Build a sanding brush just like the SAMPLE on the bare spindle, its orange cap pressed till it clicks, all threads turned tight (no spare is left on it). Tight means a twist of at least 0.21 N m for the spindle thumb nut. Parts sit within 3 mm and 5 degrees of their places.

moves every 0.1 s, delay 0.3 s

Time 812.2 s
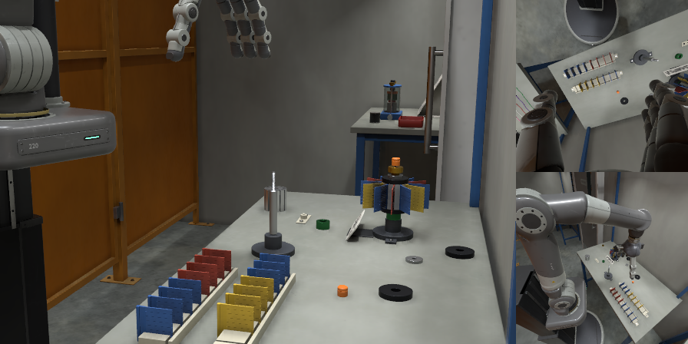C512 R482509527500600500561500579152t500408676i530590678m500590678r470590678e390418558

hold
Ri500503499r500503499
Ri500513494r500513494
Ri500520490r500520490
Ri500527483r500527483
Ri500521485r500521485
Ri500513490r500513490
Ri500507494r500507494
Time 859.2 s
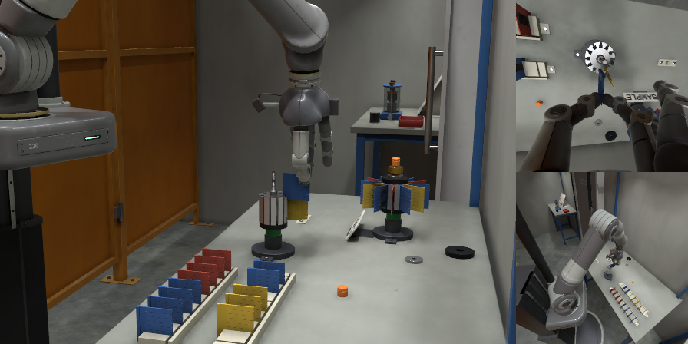C512 R522571577503599514524486596000t500489675i530597676m500508678r470594676e446440546

R500516500
R500510500500499499500
R500504504500492499500
R501501509500485500500
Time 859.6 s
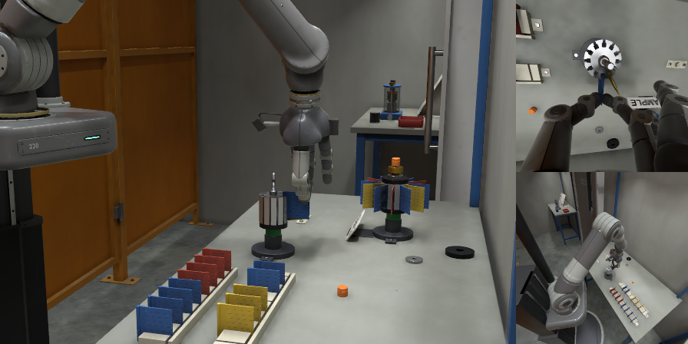C512 R522582577503599514524486596000t500489675i530597676m500508678r470594676e451444547

R502501511500482500500
R501501511500481500500
R499500510500482500500
R499500511500482500500
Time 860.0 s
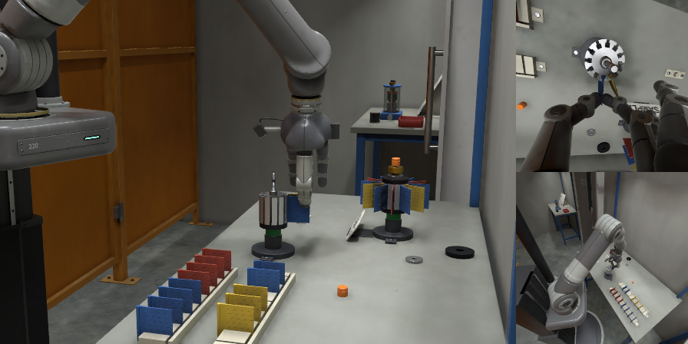C512 R523583579501599514509486599000t500489675i530596676m500508678r470594676e453446546

R498501511500482500500
R498501510500484500500t500513494i500499500m500478489
R499500503500494500500t500504498m500492497
R500499498500504500500t500499500i500501500m500501500
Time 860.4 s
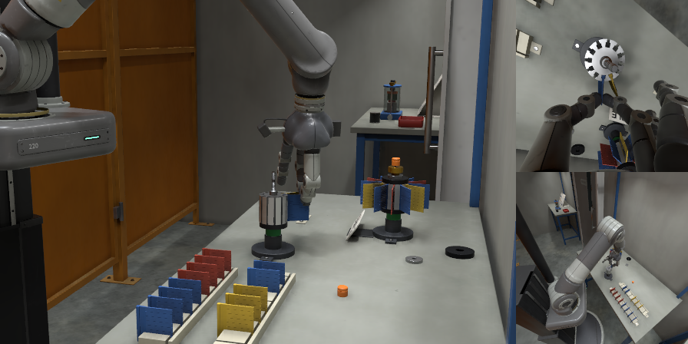C512 R523583584497599514480486597000t500489675i530596676m500508678r470594676e456449546

Rt500498500i500501500m500502500
R500500499t500497500m500503500
Rt500496500m500503500
Rt500494500i500513492m500506499r500514493
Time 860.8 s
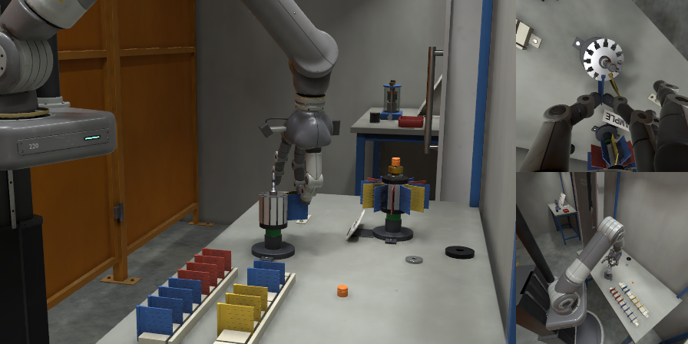C512 R522583585496599514474486596000t500487675i530597676m500510679r470594676e456450546

Rt500497500i500520487r500520489
Ri500520487m500503500
R500495500500501500500t500499501i500514490m500502501r500514490
R500483500i500509493r500511492
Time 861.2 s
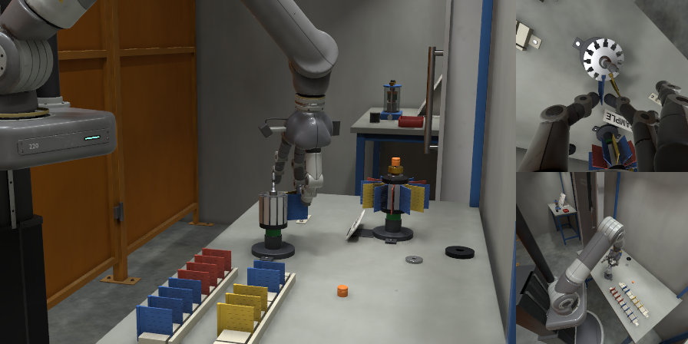C512 R522583585496599514475486596009t500482675i530603672m500515678r470602672e456450546

R497472497500502500500t500499500i500506495r500509493
R492467491500505500500r500505496
R485470484500507500500r500503498
R477479474500508500500i500501499
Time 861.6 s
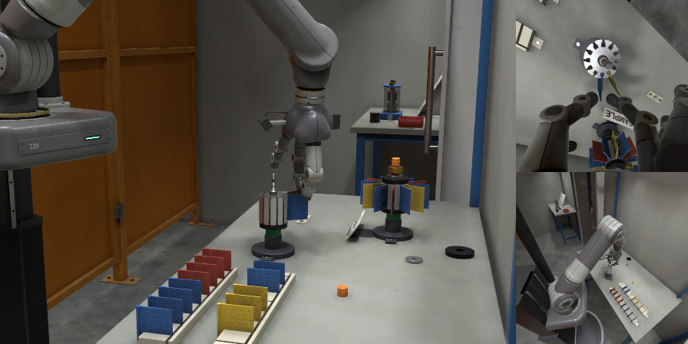C512 R522578585497599514476486596013t500481676i530622659m500518678r470621660e455448546

R470489467500509501500
R467497465500509501500
R467503465500509501500r500502498
R468507465499510501500r500502498
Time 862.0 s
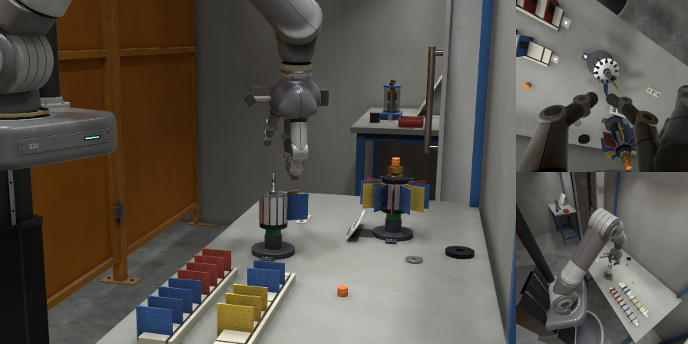C512 R514567576499599514487486598013t500481676i530624657m500518678r470624658e443438543

R468511465499510501500
R469516466500509500500
R471521468500509500500
R474528471500509501500r500503497
